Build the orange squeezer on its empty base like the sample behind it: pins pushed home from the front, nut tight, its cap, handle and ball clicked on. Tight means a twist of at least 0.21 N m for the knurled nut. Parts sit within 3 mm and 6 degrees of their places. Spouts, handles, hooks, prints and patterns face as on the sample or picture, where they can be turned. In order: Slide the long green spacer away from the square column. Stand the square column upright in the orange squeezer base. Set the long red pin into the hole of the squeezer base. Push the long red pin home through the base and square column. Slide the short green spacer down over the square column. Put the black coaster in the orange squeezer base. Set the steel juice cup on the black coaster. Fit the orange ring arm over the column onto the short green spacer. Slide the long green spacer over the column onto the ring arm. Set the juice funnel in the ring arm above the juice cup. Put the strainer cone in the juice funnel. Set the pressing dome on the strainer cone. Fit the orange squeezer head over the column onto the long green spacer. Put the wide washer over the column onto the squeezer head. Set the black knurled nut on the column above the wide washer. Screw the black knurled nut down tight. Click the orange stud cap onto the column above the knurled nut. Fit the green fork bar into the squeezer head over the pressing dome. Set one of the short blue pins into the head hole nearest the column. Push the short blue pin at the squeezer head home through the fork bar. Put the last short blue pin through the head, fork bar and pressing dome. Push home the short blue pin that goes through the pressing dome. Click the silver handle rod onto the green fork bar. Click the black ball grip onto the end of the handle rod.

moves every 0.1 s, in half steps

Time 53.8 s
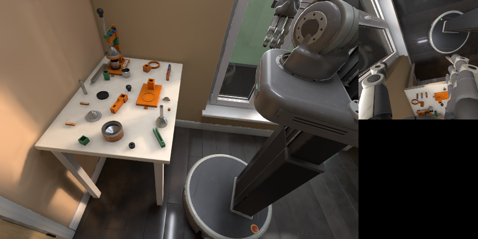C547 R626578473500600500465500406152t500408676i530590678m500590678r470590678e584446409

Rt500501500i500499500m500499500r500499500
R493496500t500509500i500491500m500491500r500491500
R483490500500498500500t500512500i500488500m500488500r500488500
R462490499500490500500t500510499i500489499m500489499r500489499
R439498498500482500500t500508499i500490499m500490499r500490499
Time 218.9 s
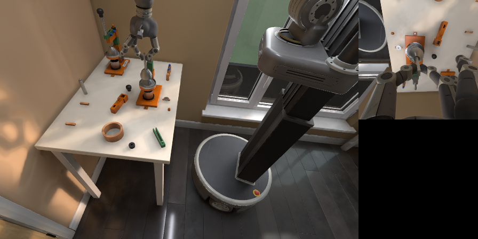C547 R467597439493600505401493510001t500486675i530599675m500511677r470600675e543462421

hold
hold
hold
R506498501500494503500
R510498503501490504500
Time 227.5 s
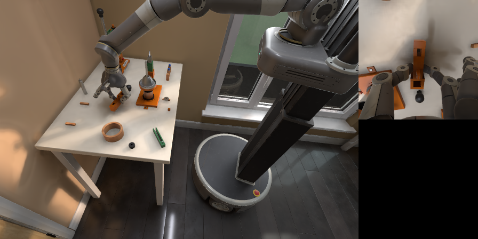C547 R430651425495600501404495529017t500478675i530612667m500518677r470613666e516531417

R503410500500496500500t500524490i500492505r500492505
R504400505500494500500i500494504r500492505
R506400505500494500500t500523490i500493504r500492505
R514400509500494497500m500465482r500492505
R521402515500492497500i500497501r500494503
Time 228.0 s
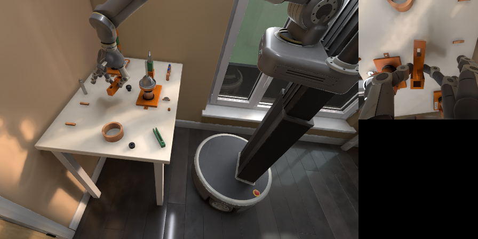C547 R432625427495600501403495524017t500478675i530601674m500518677r470601674e519506417

R530404520499492498500i500497501r500497501
R537408527500492500500i500496501r500498501
R548416534502492499500i500495502r500497501
R555426537500492497500
R564436542499494498500
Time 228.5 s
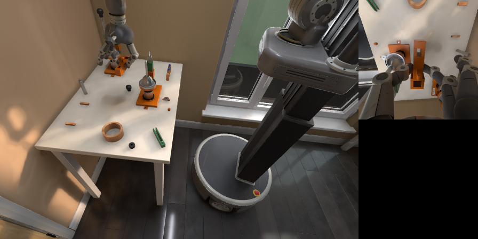C547 R442604434494600501402494516017t500478675i530596675m500518677r470596676e529482421

R568444549499494498500i500498501r500498501
R574448550500492497500
R573454548500492497500
R565460544500494497500
R557466540500496497500
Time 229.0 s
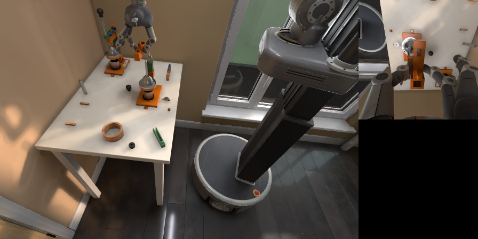C547 R462591446494600500401494510017t500478675i530595676m500518677r470594677e543464427

R543478531
R531490522499498498500
R516510511
R505524504
R499520498
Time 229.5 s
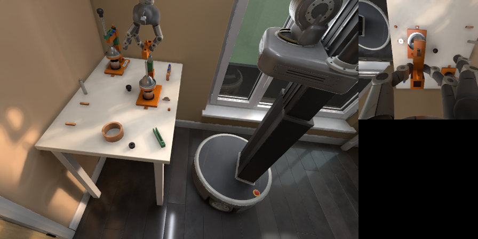C547 R469591451495600500400495508017t500478675i530595676m500518677r470594677e547460430

R499506498
hold
hold
hold
hold
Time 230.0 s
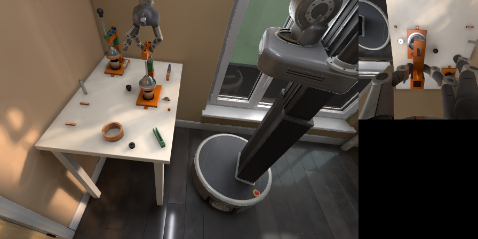C547 R469592451495600500400495508017t500478675i530595676m500518677r470594677e546461430

hold
R502502499501500502500
R500508497501500504500
R500512497501500504500
R500514500
